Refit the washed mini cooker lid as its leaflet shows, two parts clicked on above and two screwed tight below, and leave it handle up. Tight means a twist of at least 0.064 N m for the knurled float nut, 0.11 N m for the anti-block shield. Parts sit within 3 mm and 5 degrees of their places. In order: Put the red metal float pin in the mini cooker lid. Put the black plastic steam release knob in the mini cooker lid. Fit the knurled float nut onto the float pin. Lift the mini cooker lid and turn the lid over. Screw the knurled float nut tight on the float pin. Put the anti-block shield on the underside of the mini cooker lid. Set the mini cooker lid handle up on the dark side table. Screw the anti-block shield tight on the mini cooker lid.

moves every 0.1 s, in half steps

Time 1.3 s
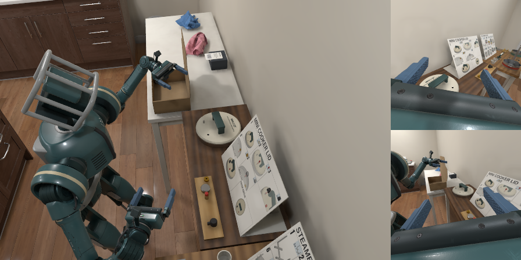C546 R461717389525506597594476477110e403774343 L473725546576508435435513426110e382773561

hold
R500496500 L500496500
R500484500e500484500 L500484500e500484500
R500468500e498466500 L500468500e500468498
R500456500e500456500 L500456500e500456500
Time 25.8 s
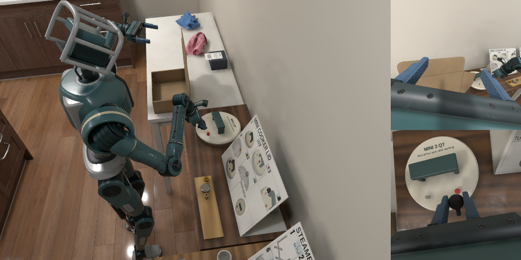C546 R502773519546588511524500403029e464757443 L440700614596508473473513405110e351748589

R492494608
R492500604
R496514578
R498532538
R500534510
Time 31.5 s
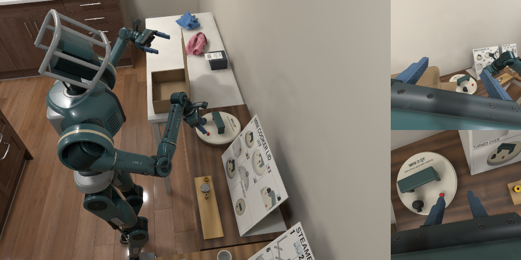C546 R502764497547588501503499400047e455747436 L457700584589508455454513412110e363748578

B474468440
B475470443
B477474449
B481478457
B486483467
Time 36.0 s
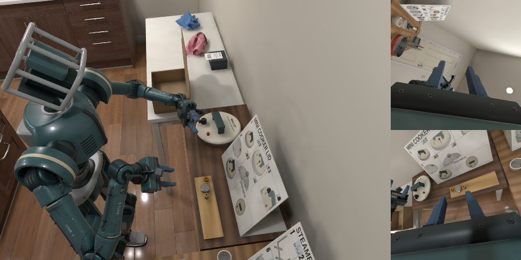C546 R474723404562569536514536408040e416741342 L493727465533488406516403518045e412744557

L492596436564506462500
L494596444564508460500
L496594454564510460500e548466496
L500592466564512460500e548468490
L504588474562512460500
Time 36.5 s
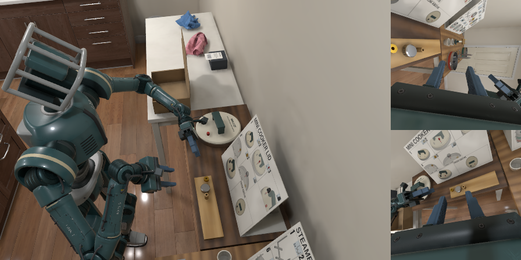C546 R474723404562570536514536408040e416741342 L492753452528534410477411460045e425735557

L508582482560512460500
L510574488560514458500
L514568496562516458500
L522560502562516456500
L526554506562518454500
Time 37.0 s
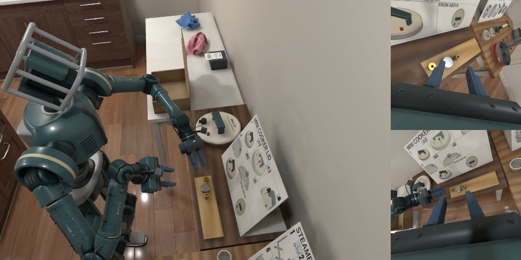C546 R474723404562569536514536408040e416741342 L496772450537566435442462428045e435731550

L528554508560516456500
L528554508552514460500
L520550504530510476500
L510544498
L504528498502500500500
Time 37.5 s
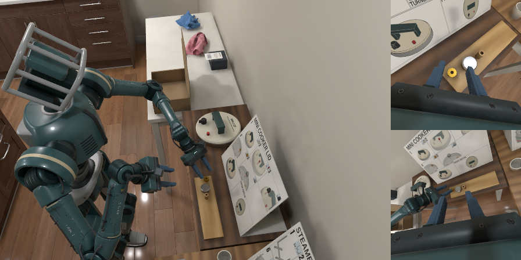C546 R474723404562569536514536408040e416741342 L502785451548574453430500428045e439734542

hold
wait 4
R502500502
hold
hold
hold
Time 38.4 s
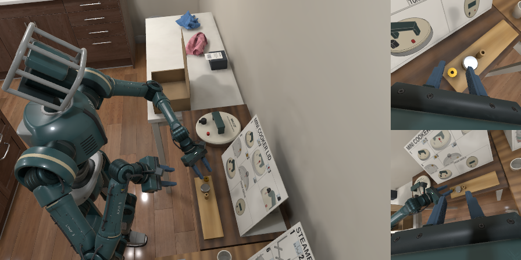C546 R474723405562569536514536408040e416741342 L502786451548574453431500428045e439735542

L502512502
L504526502
L504532500
L504532498500500498500
L502528500
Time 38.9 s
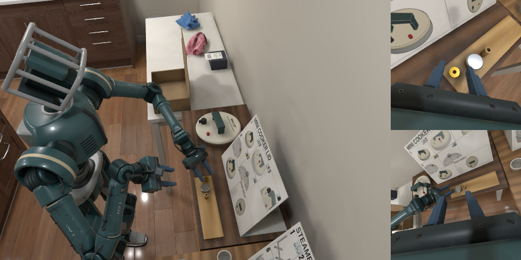C546 R474723405562569536514536408040e416741342 L503792451548574453431500428045e439737540

L500522502
L500512500
hold
L500500500
L500500500500500500460
L500500500500500500460
L500500500500500500460
hold
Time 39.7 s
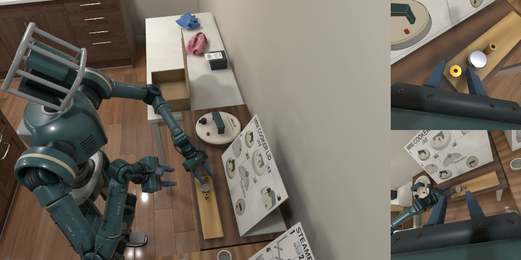C546 R474723405562569536514536408040e416741342 L503795451549574453431500428045e438739540

hold
L500500500500500500460
hold
hold
hold
hold
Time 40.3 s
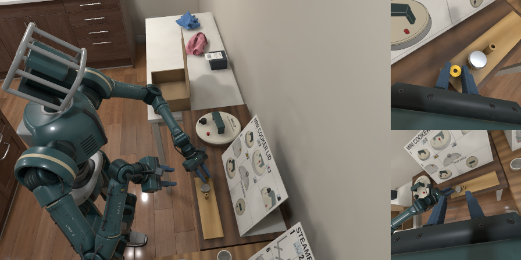C546 R474723405562569536514536408040e416741342 L502795451549574453431500428023e438739540

L500476500
L500452500e510476512
L496428498492496504500e510470520
L490414494478492510500e500474526
L482406488456486518500e484484536
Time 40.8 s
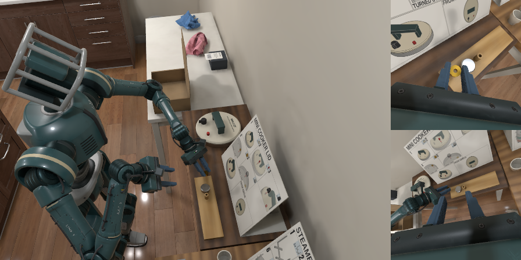C546 R474723405562569536514536408040e416741342 L502781451548572450433493426023e439733544

L476404482434482528500
L472406480426482536500
L472404482426486540500
L470406482428492544500
R498498502500498498496 L470406484430496550500
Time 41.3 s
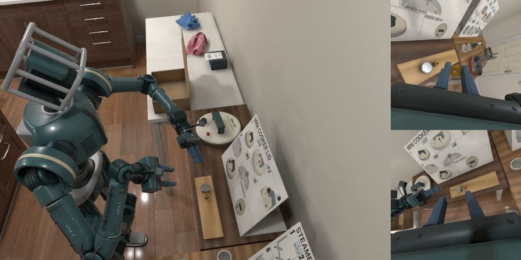C546 R474723405562569536514536408040e416741342 L494755446538542418458428444023e431733553

R496488514500488494500 L470404484432500554500e478518506
R492472530498476486500 L468404484434506556500e476538492
R486450554496460476500 L466404486436512556500e478546480
R482436572494448466500 L468402488440518558500e484548470
R482432578494446460500 L468404488444524558500e492544462
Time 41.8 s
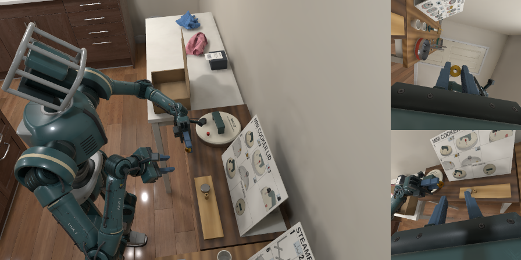C546 R471713416561560552545528415036e420739344 L486728442520501402505400500023e426741551

R484438576496450460500 L468410490448528556500
R500464568498464470500 L476430492460524542500
R516494556500482484500 L484454496474518528500
R522512542502492494500e510516530 L492476498488512514500
R522516528502498498500 L496492500496504504500
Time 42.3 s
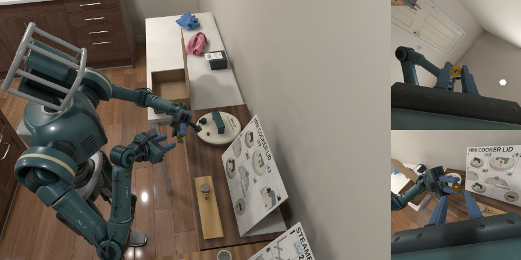C546 R472706432556547568572513432036e427739352 L480712440506474404541412526023e426747543

R512510514
R504504504
hold
hold
R508504508
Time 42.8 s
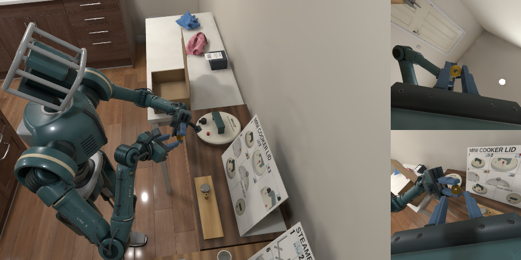C546 R474707435556547568572513432036e427740353 L480711440506474404541413527023e426747543

R516510516
R520510520
R518512520
R516510518
R512510514
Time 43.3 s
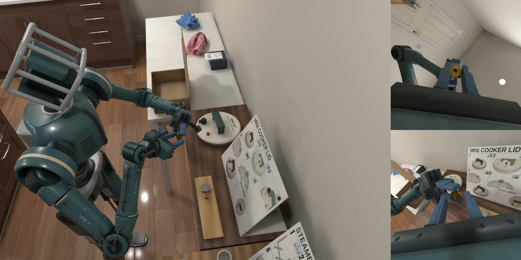C546 R479710440556547568572513432036e429741357 L480711440506474404541412526023e426747543

R506506508
R502502502
hold
R500500500500500500464
hold
hold
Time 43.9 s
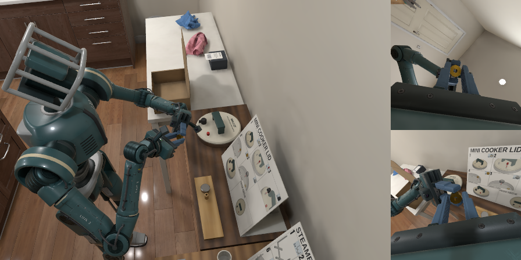C546 R479711440556547568572513432023e429741358 L480711440506474404540412526023e426747543

hold
hold
hold
L500500500500500500515
hold
hold
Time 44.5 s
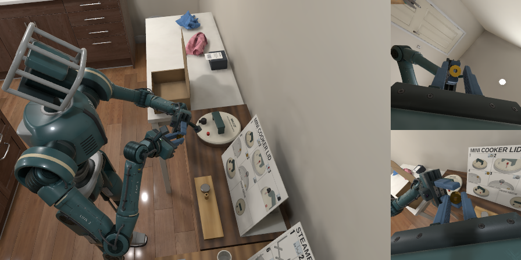C546 R479711440556547568572513432022e429741358 L480711440506474404541412526037e426747543

hold
L504504510
L508512528
L514524554504498494532
L524538580514494484500
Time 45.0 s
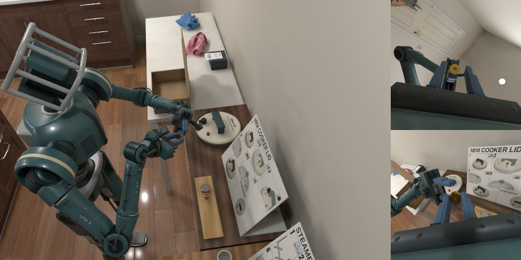C546 R479711440556547568572513432022e429741358 L482714446506475403539411526038e423747546

L532546592526492468500
L538552596538490452500
L540554596544492442500
L542554596546496440500
R498490502496496494500 L542554596546502440500
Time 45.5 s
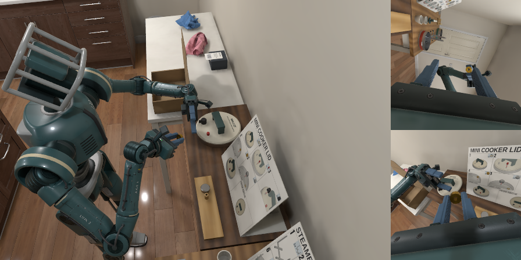C546 R479711440556547568572513432022e429741358 L492728473509506401495400493070e420738558

R496476504488492482500 L542554598548506440500
R492454508478484466500e524452480 L540556598548510442500
R486430510468476450500e532408450 L540554600548514444500
R484426512466474446500e528386440 L536548590544518452500
R486438510472478454500e514396448 L528538570536516464500
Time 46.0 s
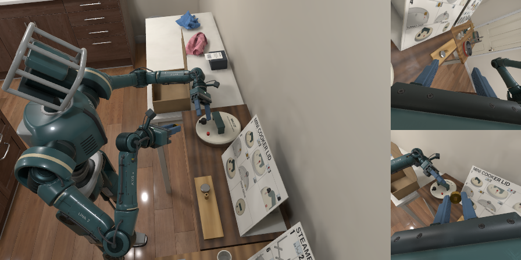C546 R477697443561541568579472446022e436723349 L502743500511544411444428458070e423730562

R490448508476482462500e504398456 L522532556528516470500
R490452508476484464500e490370446 L522528552526514472500
R490454508476486466500e474348446 L522526550526514476500e506494498
R492456504478488468500e460346458 L518526548524516478500e516488494
R492458504478488470500e450352472 L518524546522518480500
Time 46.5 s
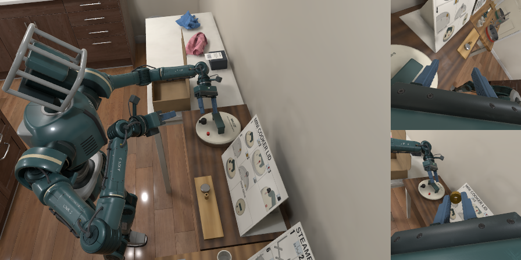C546 R474683445564535568569436467022e432687337 L508751515512562422423456454070e427726561

R492458504478488470500e440356486 L520522546522516480500
R494458506478488470500e432362502 L520526550524518478500
R496454510476490468500e430368520 L522530558528522476500
R498454514474490464500e428378534 L526534564532526476500
R502460516476492468500e438400540 L526538562532526478500
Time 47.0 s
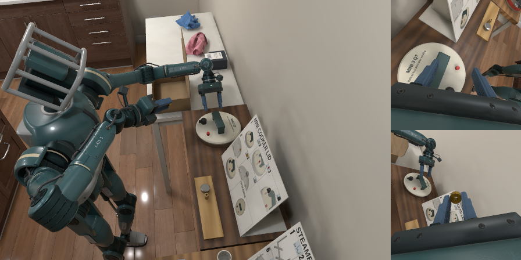C546 R472672448567529569548413490022e414651339 L513758530512577437408484464070e433722558

R512482518486496482500e472438538 L526556546528526480500
R518500520e500470532 L524568526524522484500
R516504512e508490516 L516562502
L508542488504502498500
L502520490
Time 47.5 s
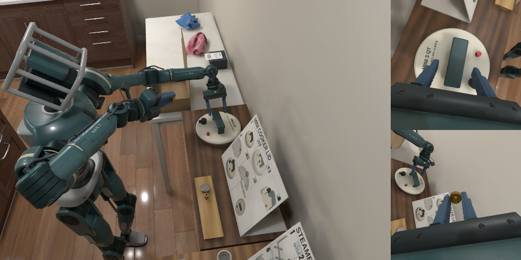C546 R476670452568528568541409496022e411642345 L518773535512585448403499477070e438723553

hold
hold
L500500500
L500504498
L500514490
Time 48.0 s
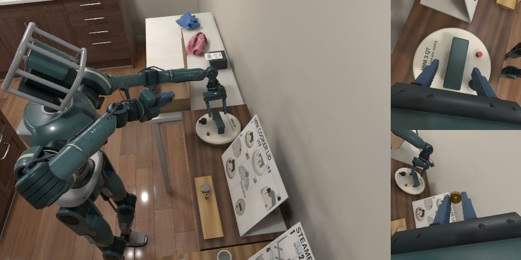C546 R475669451568528568541409496022e411642345 L518774535512585448403500477070e438723552

L500526484
L502532480
L504532480
L504530482
L504524486
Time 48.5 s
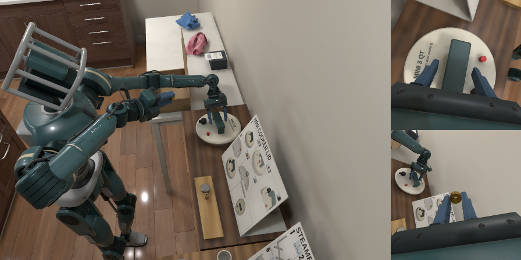C546 R475669451568528568541409496022e411642345 L519782530512585448403499477070e439727549

L502512492
hold
L500500500
L500500502500500500460
L500500500500500500460
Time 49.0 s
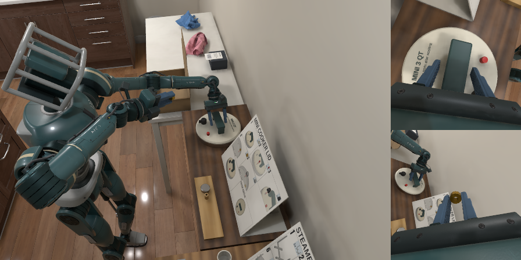C546 R475669451568528568541409496022e411642345 L519783529512585448403500477060e439727549

L500500500500500500460
L500500500500500500460
L500500500500500500460
L500498500500502500490
L500498500500500500490
L500498498500500500490
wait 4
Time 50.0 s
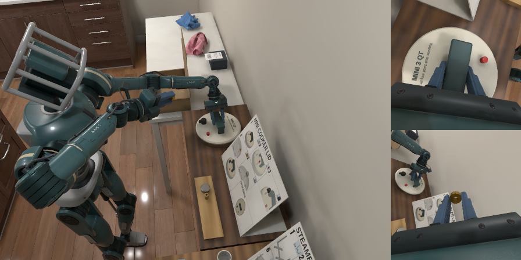C546 R475669452568528568541409496022e411642345 L519783529512585448403499477040e439727549

L500476500
L500450500
L500422500
L496406496496498500500
L492402484486494506500
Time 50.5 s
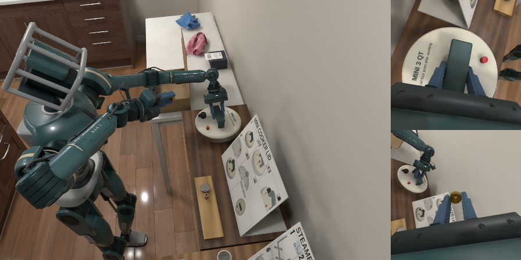C546 R475669452568528568541409496022e411642345 L519770529512585448403499477040e438723553

L486406470476490514500
L480420456468488520500
L478432448464486522500
L476440446462486526500
L476440448460488528500
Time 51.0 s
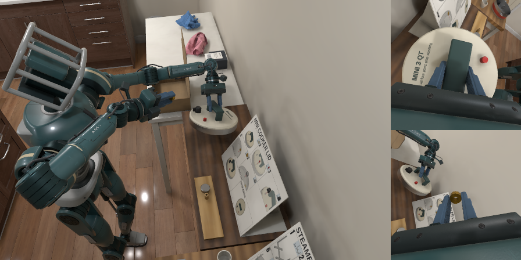C546 R475670452568528568541409496022e411642345 L514750517505567426409473469040e437722554

L476440448460490528500
L474438448462492530500
L474438448462494532500
L476438450462494534500
L476440452464496534500
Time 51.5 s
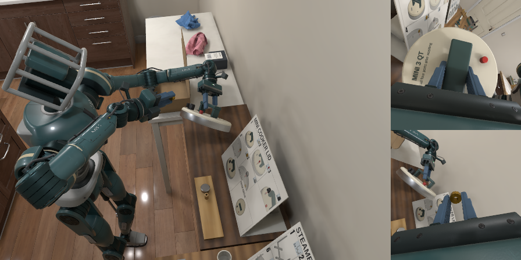C546 R475670452568528568541409496022e411642345 L508734502497537407425438477040e436726553

L476438450464500534500
L476438450464502536500
L476436452464504536500
L474438454464506536500
R498500500 L474438454466508536500
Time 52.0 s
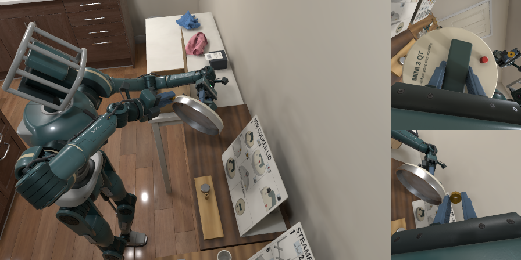C546 R475670452568528568541409496022e411642345 L502718489489503401450413503040e435732550

L476438456466510536500
R500500500 L476436456466512536500
R510504508e506494512 L476438456466514536500
R522510518e514488526 L478440458468516532500
R532512528e524490536 L482454468474514526500
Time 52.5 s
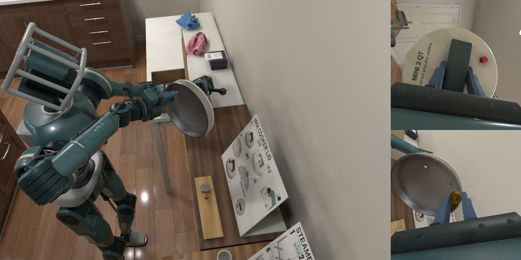C546 R478671454568528568541409496022e412641348 L496702476482469407483408534040e435739543

R536516530e528494538 L486466478482510520500
R532514528e524494536 L492480488490506510500
R524510520500498498500e516492528
R512504510e508494516 L498496498498500502500
R502500502500500500500e502500504
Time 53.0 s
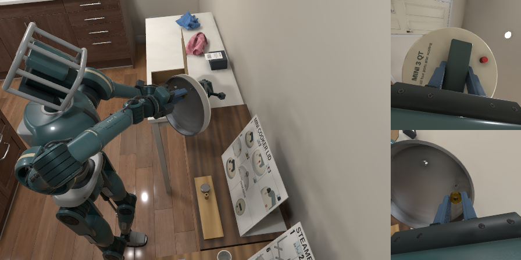C546 R485674460567527569540409497022e418639356 L494697473481460410492410542040e435741541

L498496500496500502500
hold
L500496500498500502500
hold
hold
R498498500
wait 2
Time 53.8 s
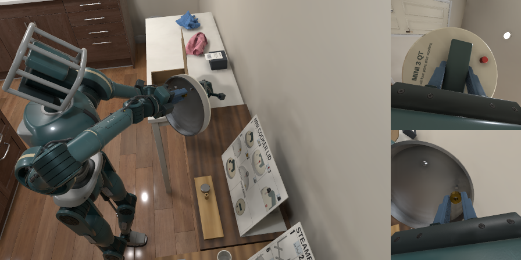C546 R485674460567528568541409497022e418639357 L494697473481459411493410543040e435741541

hold
R506502512
R514504524
R518504526500500498500
R518504524502500498500
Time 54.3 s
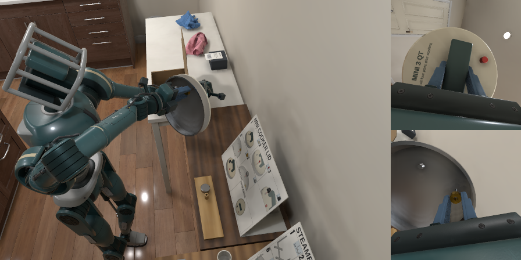C546 R489674465568527568540408497022e421639360 L494697474481459411493410543040e435741541

R514502518
R510502512
R508502510
R508504508
R504502504
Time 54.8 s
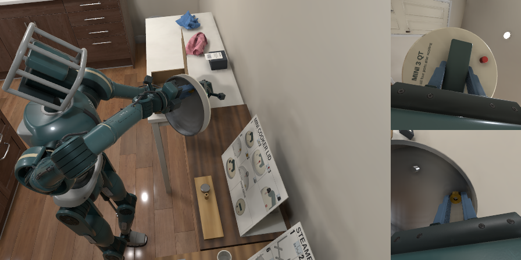C546 R492675468568527569540408496022e425641364 L494697474481459411493410543040e435741541

hold
L498496498498500502500
hold
R500500502504502504500
R500500502530512528500
R500500502558522556500
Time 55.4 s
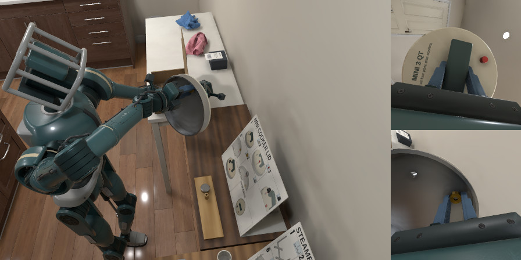C546 R491675468568527568553417480022e426643363 L494698474481458411493410544040e435742541

R500500500570526568500
R500500500570528568500
R498498502570528568500
R498498502572528570500
R500498502572526568500
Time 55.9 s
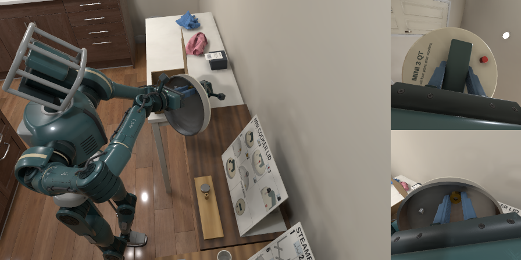C546 R491675468568527568571495430022e436658358 L494697474481458411493410544040e435742540

R500498502570526568500
R500498502570526568500
R498498502570526568500 L498496498
R498498502570528568500
R500498502570528568500
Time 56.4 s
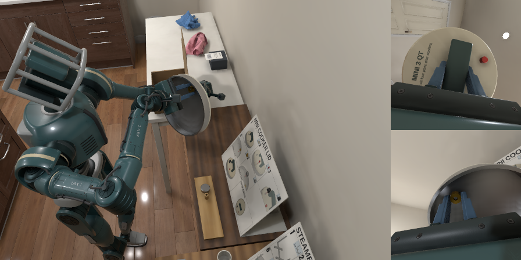C546 R491675468568527568527577442022e443674358 L494697473482458411493410544040e435742541

R500498504572526568500
R500498502572526568500
R498498502572526568500
R498498502566524564500
R498498504540516540500
